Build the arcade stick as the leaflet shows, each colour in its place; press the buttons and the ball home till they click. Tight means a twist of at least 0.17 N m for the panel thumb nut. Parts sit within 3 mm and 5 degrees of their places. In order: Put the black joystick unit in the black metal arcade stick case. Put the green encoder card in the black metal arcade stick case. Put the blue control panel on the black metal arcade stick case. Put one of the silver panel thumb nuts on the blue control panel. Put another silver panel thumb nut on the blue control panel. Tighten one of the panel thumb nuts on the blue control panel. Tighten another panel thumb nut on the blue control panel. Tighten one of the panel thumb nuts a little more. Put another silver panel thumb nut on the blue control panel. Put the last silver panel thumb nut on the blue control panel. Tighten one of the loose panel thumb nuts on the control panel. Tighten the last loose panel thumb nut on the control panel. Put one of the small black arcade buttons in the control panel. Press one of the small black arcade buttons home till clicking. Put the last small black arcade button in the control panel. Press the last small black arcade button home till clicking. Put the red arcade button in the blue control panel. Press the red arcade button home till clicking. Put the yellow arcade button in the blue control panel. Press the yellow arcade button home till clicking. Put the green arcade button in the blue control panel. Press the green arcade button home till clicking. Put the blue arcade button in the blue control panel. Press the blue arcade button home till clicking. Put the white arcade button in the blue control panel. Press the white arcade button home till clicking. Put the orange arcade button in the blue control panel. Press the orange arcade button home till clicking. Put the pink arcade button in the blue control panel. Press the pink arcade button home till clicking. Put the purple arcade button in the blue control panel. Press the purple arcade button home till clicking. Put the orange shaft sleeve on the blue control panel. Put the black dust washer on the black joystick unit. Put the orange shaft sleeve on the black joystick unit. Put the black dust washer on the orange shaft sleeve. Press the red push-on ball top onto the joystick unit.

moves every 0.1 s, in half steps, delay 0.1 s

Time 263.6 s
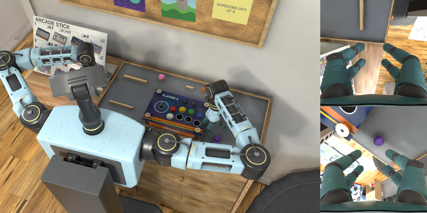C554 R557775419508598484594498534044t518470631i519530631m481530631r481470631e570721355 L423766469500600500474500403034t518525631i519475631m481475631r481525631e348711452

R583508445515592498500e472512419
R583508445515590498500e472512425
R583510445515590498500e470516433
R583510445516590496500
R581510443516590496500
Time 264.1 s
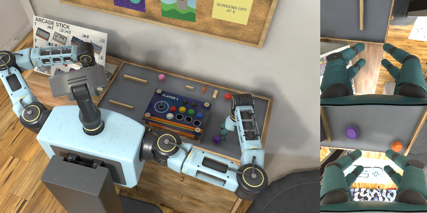C554 R573776409501600491596497473044t518470631i519530631m481530631r481470631e565723339 L423766469500600500474500403034t518525631i519475631m481475631r481525631e348711452

R576526447513584498500
R566550453511576497500
R550566465509556498500
R530568477505534497500
R512552489
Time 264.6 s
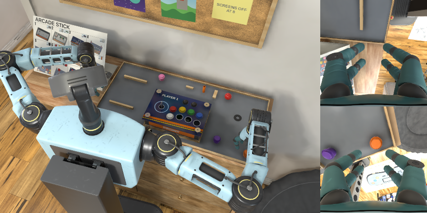C554 R587784400499600499571500430044t518470631i519530631m481530631r481470631e560724330 L423766469500600500474500403034t518525631i519475631m481475631r481525631e348711452

R502532494
hold
hold
hold
R498498499
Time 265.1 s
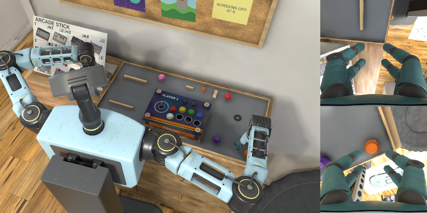C554 R588790400500600500568500427044t518470631i519530631m481530631r481470631e560724329 L423766469500600500474500403034t518525631i519475631m481475631r481525631e348711452

hold
R498508499
R498526501
R498538499
R498542499e504508507
R496532499e503508505
R496520499e501506502
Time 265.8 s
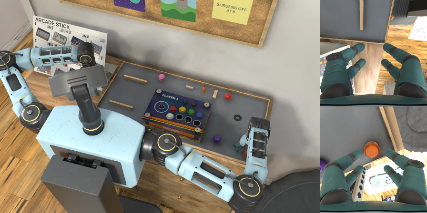C554 R588794400500600500568500427044t518470631i519530631m481530631r481470631e560724330 L423766469500600500474500403034t518525631i519475631m481475631r481525631e348711452

hold
Rt500501500i500499500m500499500r500501500
Rt500511500i500488500m500489500r500511500
Rt500504499i500495499m500495499r500506499
Rt500504500i500496500m500496500r500505500
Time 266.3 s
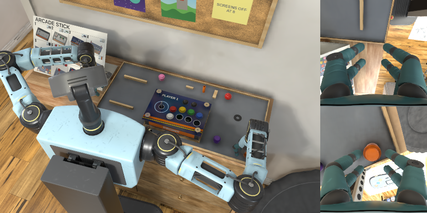C554 R587797400500600500568500427039t518473631i519528631m481528631r481472631e560725330 L423766469500600500474500403034t518525631i519475631m481475631r481525631e348711452

Rm500495500r500505500
Rt500499500m500496500
Rt500499500m500496500
Rt500504499i500494499m500497499r500504499
Rt500509498i500489497m500492497r500509497
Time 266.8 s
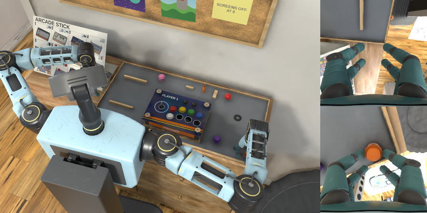C554 R588797400500600500568500427033t518475631i519524631m481520631r481481631e560725330 L423766469500600500474500403034t518525631i519475631m481475631r481525631e348711452

Rt500512497i500484495m500487495r500513495
Rt500510497m500489496
Rt500510497i500484495r500507497
Rr500503499
hold
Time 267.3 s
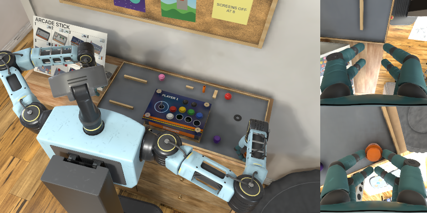C554 R588797400500600500568500427028t518478630i519523631m481508626r481493626e560725330 L423766469500600500474500403034t518525631i519475631m481475631r481525631e348711452

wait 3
R498498499
hold
hold
R494480500500498500500
R486460506500494500500
R460442522500480500500
R432434538500462500500
R405436555500446500500
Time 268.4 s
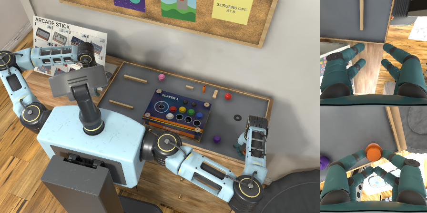C554 R585792402500600500572500430028t518478630i519523631m481508626r481493627e560724330 L423766469500600500474500403034t518525631i519475631m481475631r481525631e348711452

R387440565500436500500
R379446571500432500500
R375448572499430502500
R374448573499428502500
R374448573499428502500
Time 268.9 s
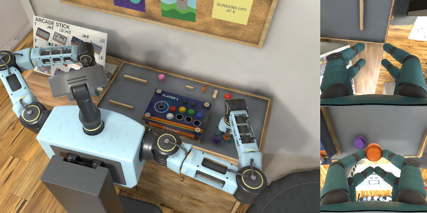C554 R564781415501600500594499466028t518478630i519523631m481508626r481493627e564723336 L423766469500600500474500403034t518525631i519475631m481475631r481525631e348711452

R374448573499428502500
R374448573501428502500
R374448573501428502500
R373450571501428502500e512470635 Le500502500
R372452573500428500500
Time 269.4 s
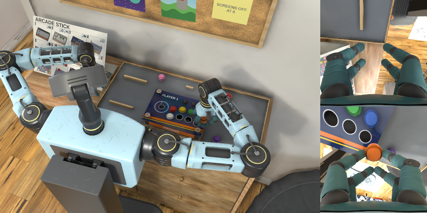C554 R541771429500600500599500512028t518478630i519522631m481508626r481493627e570720356 L423766469500600500474500403034t518525631i519475631m481475631r481525631e348711452

R377466570500430500500
R403512555500444500500
R433562537501462502500
R463584518501480502500
R484582506
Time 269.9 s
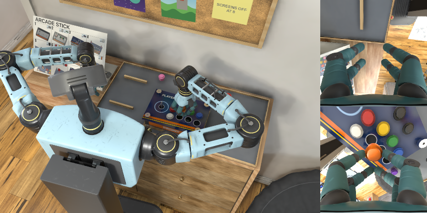C554 R521771440501600499588500548028t518478630i519522631m481508626r481493627e570716380 L422766470500600500474500403034t518525631i519475631m481475631r481525631e348711452

R494554500
hold
hold
hold
hold
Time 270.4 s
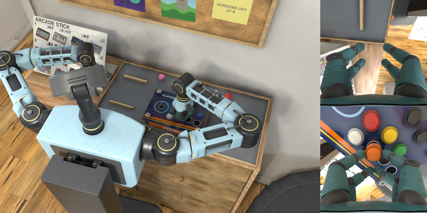C554 R520780441500600500586500550028t518478630i519522631m481508626r481493627e569719382 L423766469500600500474500403034t518525631i519475631m481475631r481525631e348711452

hold
R501500498
hold
R501500498
R501500498
hold
R501500498
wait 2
R499500498
R499502498
R499504498
R499508498
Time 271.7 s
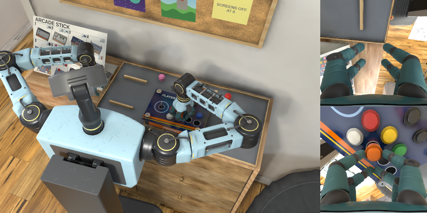C554 R520780441500600500586500550028t518478630i519522631m481508626r481493627e569719382 L423766469500600500474500403034t518525631i519475631m481475631r481525631e348711452

R499512498
R499514498
R499516498
R499516498
R499514498
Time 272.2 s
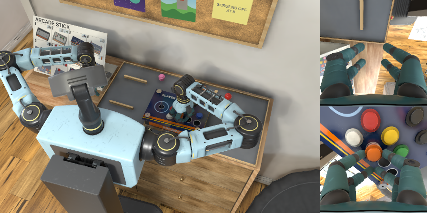C554 R520783441500600500586500550028t518478630i519522631m481508626r481493627e569720382 L423766469500600500474500403034t518525631i519475631m481475631r481525631e348711452

hold
hold
hold
hold
hold
hold
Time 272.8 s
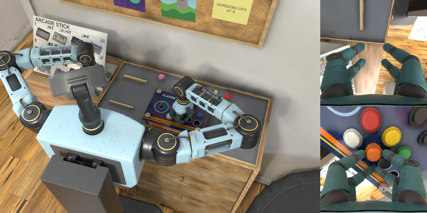C554 R520784441500600500586500550028t518478630i519522631m481508626r481493627e569720382 L423766469500600500474500403034t518525631i519475631m481475631r481525631e348711452

hold
R499498498
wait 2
Rt500505499i500491498m500499500
Rt500501500i500501500m500501500r500501500
Rt500498500i500502500m500502500r500498500
Rt500496500i500504500m500504501r500495501
Rt500493500i500506500m500512502r500486502
Rt500494500i500505500m500514503r500484503
Rt500498500i500501500m500514503r500486503
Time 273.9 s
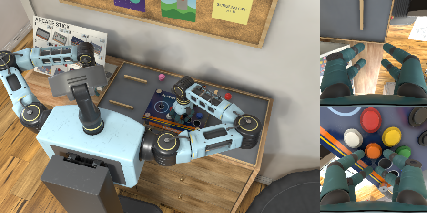C554 R520784441500600500586500550037t518474631i519527631m481512627r481488628e569720382 L423766469500600500474500403034t518525631i519475631m481475631r481525631e348711452

Rr500490502
R499494498i500497499m500501501r500499501
R499484498t500505499i500492498m500493499r500507499
R499478496t500510500i500490500m500491501r500510501
Rt500511501i500489501m500490501r500510501
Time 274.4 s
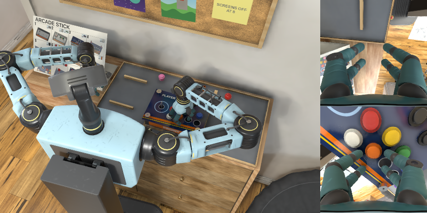C554 R520784441500600500586500550037t518473631i519526630m481523630r481477630e569720382 L423766469500600500474500403034t518525631i519475631m481475631r481525631e348711452

Rt500510501i500490501m500492501r500508501
Rt500504500i500496500m500496500r500504500
Rt500505500i500495500m500497500r500503500
Rt500503499i500495499m500496499r500505499
Rt500503500i500497500m500499500r500501500
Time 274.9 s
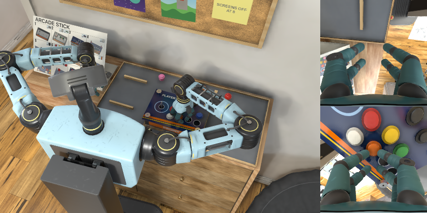C554 R520782441500600500586500550013t518485631i519515631m481513631r481487631e569719382 L423766469500600500474500403034t518525631i519475631m481475631r481525631e348711452

Rt500503499i500495498m500495498r500505498
R499502498t500504500i500496500m500497500r500504500
R500504500t500504501m500497501
R500510500t500504501i500497501m500498501r500503501
R500514500t500505500i500497501m500497501r500503501
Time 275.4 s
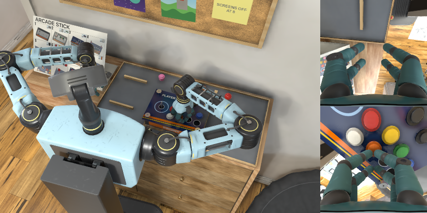C554 R520782441500600500586500550001t518491631i519508631m481508631r481493631e569720382 L423766469500600500474500403034t518525631i519475631m481475631r481525631e348711452

R501514498t500501499i500499500m500499500r500501500
R501514498t500506497i500493497m500493497r500507497
Rt500509496i500488495m500487494r500512494
Rt500512495i500485493m500484492r500515492
hold
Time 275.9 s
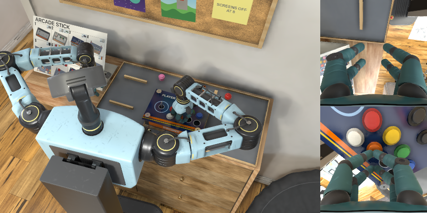C554 R520783440499600501586500551000t518493630i519505630m481506631r481495631e569720382 L422766469500600500474500403034t518525631i519475631m481475631r481525631e348711452

Rm500486493
hold
R504502499t501509497i500489495m500488494r500512494
R504486499t501503499i500496498m500495497r500505497
R502466509499494498500t501490501i500511501m500509500r500490500e494480515
R495442526497482495500t500478500i500525501m500524500r500475500
R483440549495464490500t500478500
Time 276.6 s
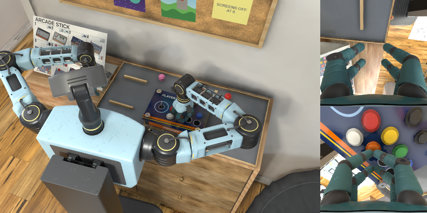C554 R520780441500600500586500552004t519489631i519509630m481510631r481491630e569719382 L423766470500600500474500403034t518525631i519475631m481475631r481525631e348711452

R473456578491444487500
R468480603491428483500r500493500
R465496619491418483500
R464504623491412483500
R464506623491412483500
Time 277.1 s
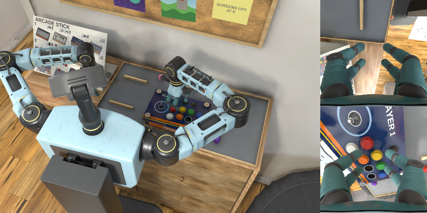C554 R516774458509599496559498581043t519470631i519530631m481530631r481470631e562715400 L423766469500600500474500403034t518525631i519475631m481475631r481525631e348711452

R463506620491412481500
R463506620494412479500e403494595
R464508621498410479500e402496584
R464508623504410478500e409498567
R466508621508410479500e415502556
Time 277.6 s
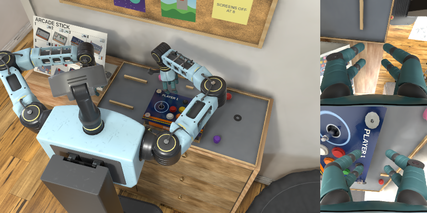C554 R509775482523597499504500600044t519470631i519530631m481530631r481470631e545714420 L422766469500600500474500403034t518525631i519475631m481475631r481525631e348711452

R466508621511410478500e420508545
R467508620513410479500e421508541
R467506620513410479500
R471516614512414481500
R473536605511422483500
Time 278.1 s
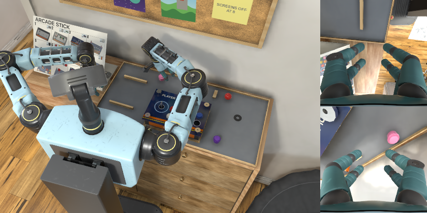C554 R503777506530593520448499585044t519470631i519530631m481530631r481470631e529715430 L422766469500600500474500403034t518525631i519475631m481475631r481525631e348711452

R480552582510438486500
R489558551
R495550524506480495500
R500532506
R502516499502496499500
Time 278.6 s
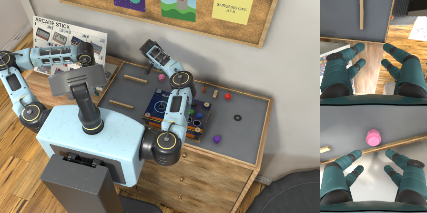C554 R499786519528590533424500565044t519470631i519530631m481530631r481470631e519721433 L422766469500600500474500403034t518525631i519475631m481475631r481525631e348711452

hold
hold
hold
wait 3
R504498495
hold
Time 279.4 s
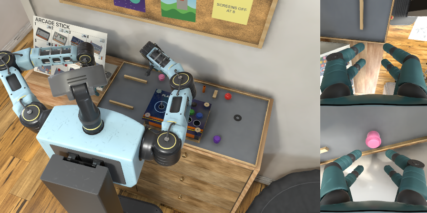C554 R499787519528590534423500564044t519470631i519530631m481530631r481470631e519722433 L422766469500600500474500403034t518525631i519475631m481475631r481525631e348711452

hold
hold
hold
R501516496
R499532496
R499544496
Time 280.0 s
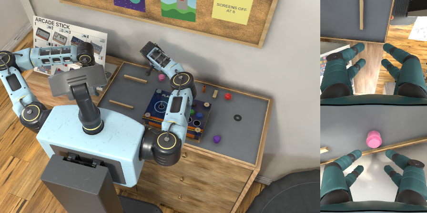C554 R499788519528590534423500564044t519470631i519530631m481530631r481470631e519722433 L422766469500600500474500403034t518525631i519475631m481475631r481525631e348711452

R501542498
R501530498
hold
R501504496
Rt500505500i500494500m500494500r500506500
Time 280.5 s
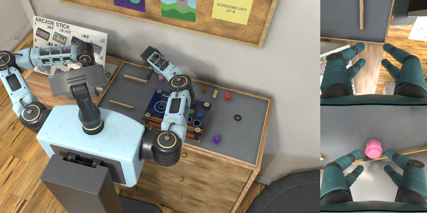C554 R499795519528590534423500564044t519470631i519530631m481530631r481470631e517726434 L422766469500600500474500403034t518525631i519475631m481475631r481525631e348711452

Rt500502500i500498500m500498500r500502500
Rt500504500i500493499m500493499r500508499
Rt500504500i500495500m500495500r500505500
Rt500504500r500505500
Rt500504500i500496500m500496500r500504500
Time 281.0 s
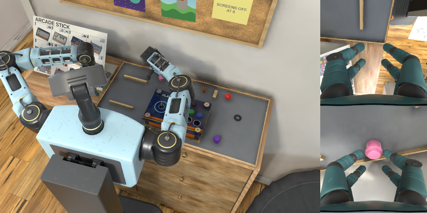C554 R499795519528590534423500564034t519474631i519525631m481525631r481476631e517727433 L422766469500600500474500403034t518525631i519475631m481475631r481525631e348711452

Rt500499500i500501500m500496500r500504500
Rt500501500i500498500m500499500r500501500
Rt500504499i500493498m500495499r500506498
Rt500509498i500487496m500490497r500511496
Rt500510497i500485495m500487495r500513495
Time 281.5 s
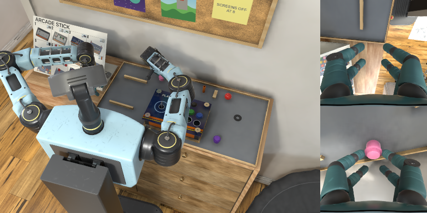C554 R499795519528590534423500564030t519477631i519522631m481519630r481482630e517727433 L422766469500600500474500403034t518525631i519475631m481475631r481525631e348711452

Rm500491497r500509497
Rt500510497i500484495m500494498r500506498
hold
hold
R501480496
R501460496
